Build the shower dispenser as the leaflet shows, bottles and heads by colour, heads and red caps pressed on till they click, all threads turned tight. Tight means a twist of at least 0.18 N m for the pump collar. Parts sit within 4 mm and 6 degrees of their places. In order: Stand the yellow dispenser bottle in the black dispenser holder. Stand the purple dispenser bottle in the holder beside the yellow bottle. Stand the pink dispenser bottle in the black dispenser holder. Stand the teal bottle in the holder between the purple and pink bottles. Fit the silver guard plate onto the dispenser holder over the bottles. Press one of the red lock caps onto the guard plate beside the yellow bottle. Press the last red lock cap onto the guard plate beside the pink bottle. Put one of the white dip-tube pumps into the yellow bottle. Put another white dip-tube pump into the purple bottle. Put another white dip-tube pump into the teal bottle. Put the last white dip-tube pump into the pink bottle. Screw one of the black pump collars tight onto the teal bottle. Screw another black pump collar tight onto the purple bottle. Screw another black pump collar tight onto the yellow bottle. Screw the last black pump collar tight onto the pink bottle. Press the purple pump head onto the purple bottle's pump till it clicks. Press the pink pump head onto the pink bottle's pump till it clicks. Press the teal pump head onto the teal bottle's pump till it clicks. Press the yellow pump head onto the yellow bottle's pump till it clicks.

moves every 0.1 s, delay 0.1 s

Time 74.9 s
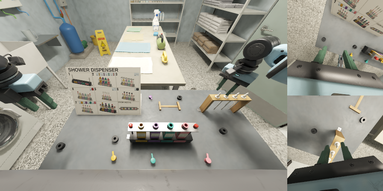C548 R602590340500600500440500580036e632541269 L410574299500600500599500516052e358537245 E500548

R506505506501505499500
hold
hold
hold
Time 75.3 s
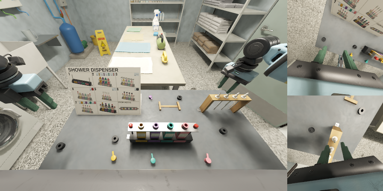C548 R605592344500600500448500585036e631541270 L410574299500600500599500516052e358537245 E500548

hold
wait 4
R499508500500500500496
R498517500e500502501
R498523499499500500496
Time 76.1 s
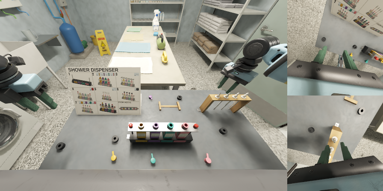C548 R605593344500600501448500585032e631542270 L410574299500600500599500516052e358537245 E500548

R499522499
R499517499500500500497
R499512499
hold
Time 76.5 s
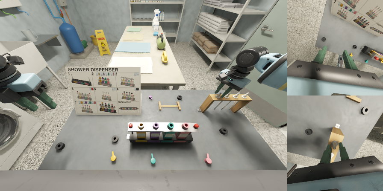C548 R604601343500600500448500585025e631544270 L410573299500600500599500516052e358537245 E500548

hold
R500500500500500500496
hold
R500500500500500500496
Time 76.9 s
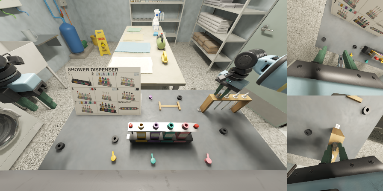C548 R604603343500600500448500585021e631544270 L410573299500600500599500516052e358537245 E500548

hold
R500500500500500500496
hold
R500500500500500500497
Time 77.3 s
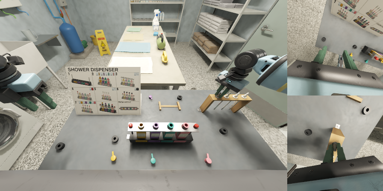C548 R604603343500600500448500585013e631544270 L410573299500600500599500516052e358537245 E500548

hold
R500500500500500500497
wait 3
R500490500
R500478500
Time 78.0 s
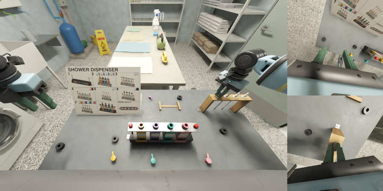C548 R604603343500600500448500585011e631544270 L410573299500600500599500516052e358537245 E500548

R499463500
R499452500
R500443500e497477501
R499441499
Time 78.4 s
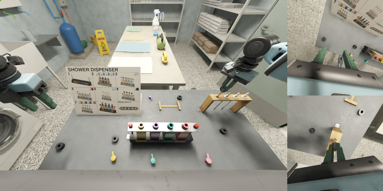C548 R604588343500600500448500585011e630540270 L410573299500600500599500516052e358537245 E500548

R490445495500499500500
R478454491500498500500
R463471485500497500500
R450489480500495500500e496493504
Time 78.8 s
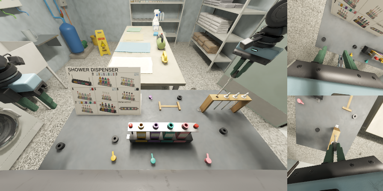C548 R600564341500600500446500584011e628531272 L410574299500600500599500516052e358537245 E500548

R445498477499495500500e494495507
R443498477499495500500e491495510
R443499477500495500500e487495512
R443499477500495501500e484493514
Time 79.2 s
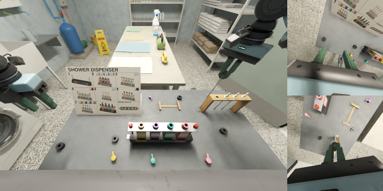C548 R577561331501600500440500580011e625528275 L410574299500600500599500516052e358537245 E500548

R443499477500495501500e480493518
R444498477500495500500e476492520
R443498477500495500500e471489521
R443499477499495501500e469490521
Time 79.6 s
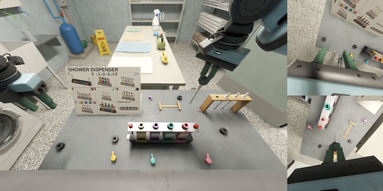C548 R552560320501600501434500575011e616525282 L410573299500600500599500516052e358537245 E500548

R444499477499495501500e465491521
R444498477500495501500e461489520
R444499477500495500500e456489519
R443497477500495500500e454487516
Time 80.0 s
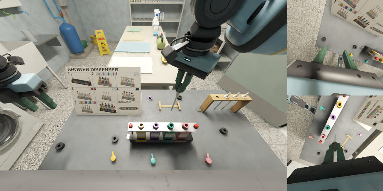C549 R527559310500600500429500570011e601520292 L410574299500600500599500516052e358537245 E500548

R447500478500496500500
R451498481500496501500
R462504485500496501500
R473508489
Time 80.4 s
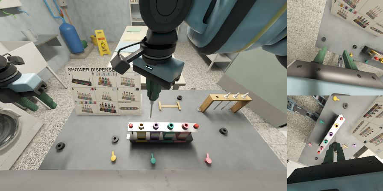C548 R504558300500600500424500565011e580516297 L410573299500600500599500516052e359537245 E500548

R485511494500499500500
R495511498
R500507500
hold
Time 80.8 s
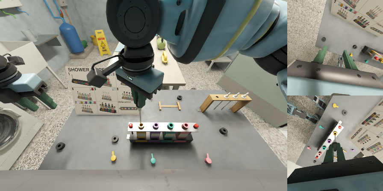C548 R496563296500600500423500563011e573517299 L410573299500600500599500516052e359537245 E500548

R500500500
hold
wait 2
R499507500e501500500
R498516500
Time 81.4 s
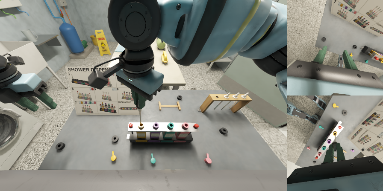C548 R496563296500600500423500563011e573517299 L410573299500600500599500516052e358537245 E500548

R499524500
R500531500
R501538501
R500542501e502521505
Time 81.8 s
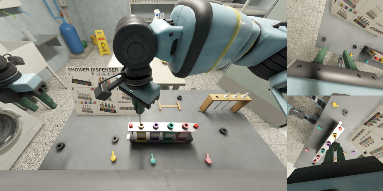C548 R495573296500600500423500563011e573522301 L410574299500600500599500516052e358537245 E500548

R500539500e501519504
R500532500e500516503
R500527500e499513502
R500525500
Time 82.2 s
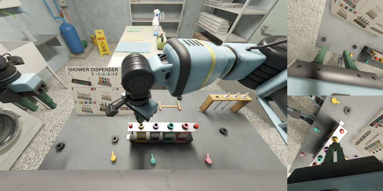C548 R495590296500600500423500563011e573530302 L410573299500600500599500516052e358537245 E500548

R500519500
R500513500
R500506500
R500502500
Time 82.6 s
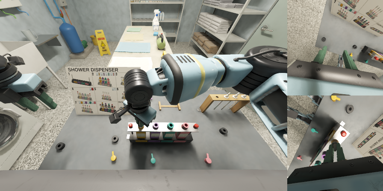C548 R495598296500600500423500563011e572535303 L410574299500600500599500516052e358537245 E500548

hold
hold
R500502500500500500513
hold
hold
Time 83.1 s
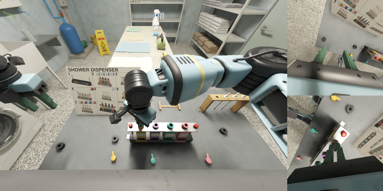C548 R495599296500600500423500563013e572535303 L410574299500600500599500516052e358537245 E500548

hold
R500494500
R500485500
R504475502
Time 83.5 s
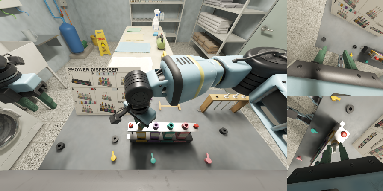C548 R495598296500600500423500563024e572535303 L410574299500600500599500516052e358537245 E500548

R511466504500501500500
R525471509500502500503e526484493
R543487515500503500500e544492489
R554499519499504500500
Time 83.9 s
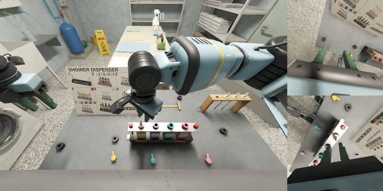C548 R501586298500600501424500565024e579529301 L410574299500600500599500516052e359537245 E500548

R556502520499504500500
R555503520500504500500
R555503520500505500500e546505476
R555502520500505499503e543503474
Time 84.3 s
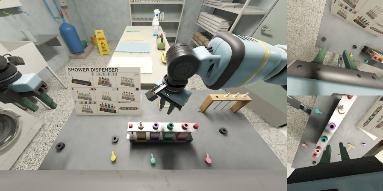C548 R525586307499600500428500569027e601531294 L410574299500600500599500516052e358537245 E500548

R556502520500504499500e537505474
R555503520500504500500e534506473
R555502521500505500500
R555502520500504500500
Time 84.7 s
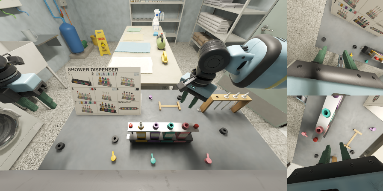C548 R549587317499600500433500574030e619533282 L410573299500600500599500516052e358537245 E500548

R555503520500504500500
R555502520500505499503
R555502520500505499500e514501482
R555502520500504500500e511501485
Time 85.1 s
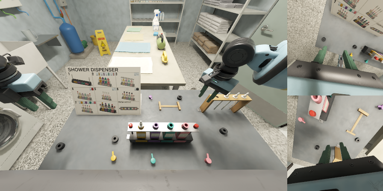C548 R574588326500600500438500578033e629537272 L410573299500600500599500516052e358537245 E500548

R555502520501504500500e508502489
R553502520501504500500
R551502519500504500500
R546502517500504499503
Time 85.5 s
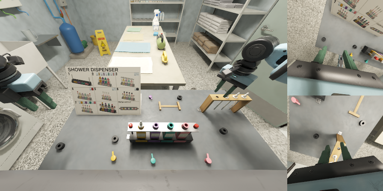C548 R598589336499600500443500582033e633537266 L410573299500600500599500516052e358537245 E500548

R537502514500503499500
R526503510500502499500
R516505506
R508505503501501500500
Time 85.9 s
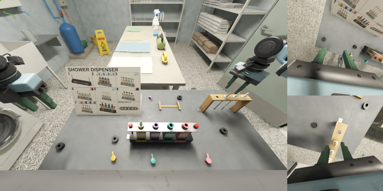C548 R614590342500600499447500585036e633538267 L410573299500600500599500516052e358537245 E500548

R503502501
hold
hold
hold
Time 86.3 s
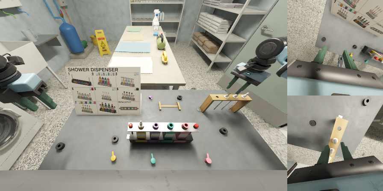C548 R617591343500600500448500585036e633539267 L410573299500600500599500516052e358537245 E500548

hold
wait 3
R500508500500500500496
R500517501e500503500
R501522501e500503500
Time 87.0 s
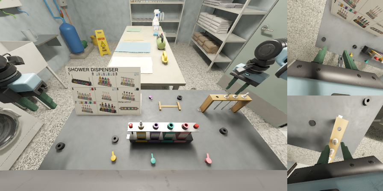C548 R617594343500600500448500585032e633539267 L410573299500600500599500516052e358537245 E500548

R501521501500500500496
R500516500
R500511500500500500497
hold
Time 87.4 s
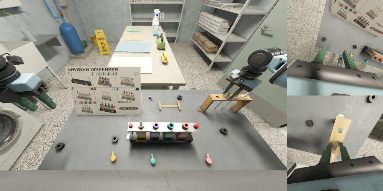C548 R617602343500600500448500585025e633541267 L410573299500600500599500516052e358537245 E500548

hold
R500500500500500500496
R500500500
R500500500500500500496
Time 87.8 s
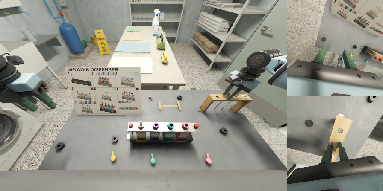C548 R617603343500600500448500585021e633542267 L410573299500600500599500516052e358537245 E500548

hold
R500500500500500500496
hold
R500500500500500500497
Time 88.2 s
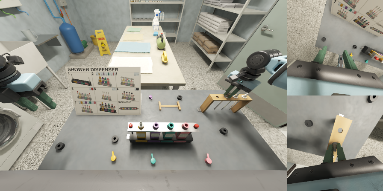C548 R617603343500600500448500585013e633542267 L410573299500600500599500516052e358537245 E500548

hold
R500500500500500500497
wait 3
R500490500
R500478500
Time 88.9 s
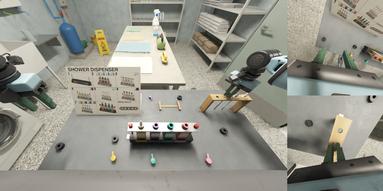C548 R617602343500600500448500585011e633542267 L410573299500600500599500516052e358537245 E500548

R500464500
R500453500
R500445500
R498442499e495477504
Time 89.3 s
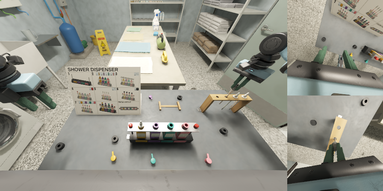C548 R617585343500600500448500585011e633537267 L410573299500600500599500516052e358537245 E500548

R491445496500499500500e494477503
R481451492500498500500e495480501
R466470485499497500500
R452488480499496499500
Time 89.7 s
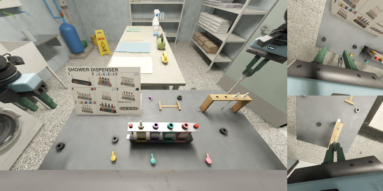C548 R611562341500600501446499584011e631529268 L410573299500600500599500516052e358537245 E500548

R446498477500495500500
R444499477500495500500
R445499476500495500500e494493506
R444499476500495501500
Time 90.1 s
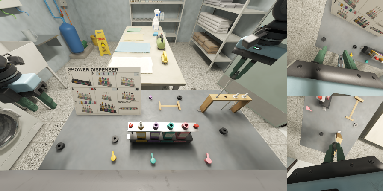C548 R588561330501600500440500580011e630528268 L410573299500600500599500516052e358537245 E500548

R444499477499495501500
R444500477499495501500
R444499477500495501500e481490518
R444499477500495500500e478487519
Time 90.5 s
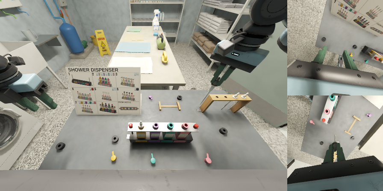C548 R563560319500600500434500575011e625525274 L410574299500600500599500516052e358537245 E500548

R444498476500495500500e474487521
R444498477500495501500e470487522
R445499477499495501500e466487522
R446499477499495500500e461487522
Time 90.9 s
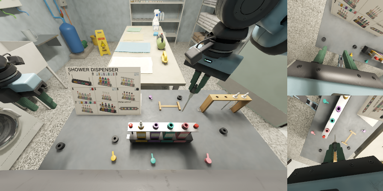C548 R539559308500600501428500570011e613519283 L410573299500600500599500516052e358537245 E500548

R448499478500495500500e459488520
R452499480500496501500e462489516
R463503485500497501500
R474508489500497501500
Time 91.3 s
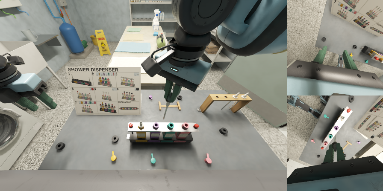C548 R517559299500600500424500565011e596513291 L410573299500600500599500516052e359537245 E500548

R486511494
R495511498
hold
R501502500
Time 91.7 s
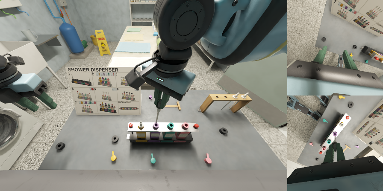C548 R512563296500600500423500563011e589514294 L410574299500600500599500516052e358537245 E500548

hold
hold
hold
R500508501
R501516502
